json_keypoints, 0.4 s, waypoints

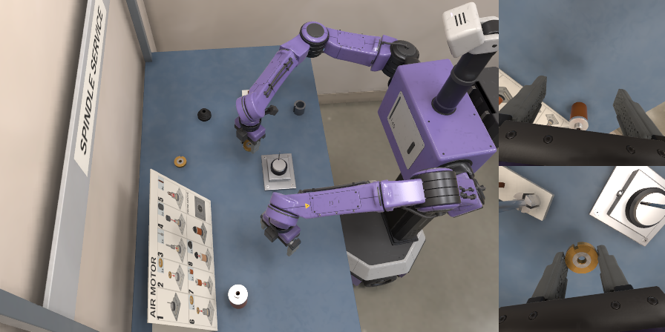R 587 -121 107, 1 0 -100, -55 83 -1, 43. L 570 246 194, 0 0 -100, -52 85 0, 94. Base. Camera 722 618 1354, -8 -46 -88, -98 18 0
{"right": {"points": [585.4, -120.8, 227.0, 604.2, -147.1, 107.2, 569.5, -94.4, 106.8]}, "left": {"points": [569.3, 245.9, 314.0, 540.1, 294.5, 193.9, 599.7, 197.4, 194.1]}, "base": [0.0, 0.0, 0.000]}

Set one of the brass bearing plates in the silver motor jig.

{"right": {"points": [515.1, -65.3, 270.9, 538.6, -76.5, 150.8, 490.5, -54.1, 151.0]}, "left": {"points": [569.4, 245.9, 314.2, 540.3, 294.6, 194.0, 599.9, 197.4, 194.3]}}
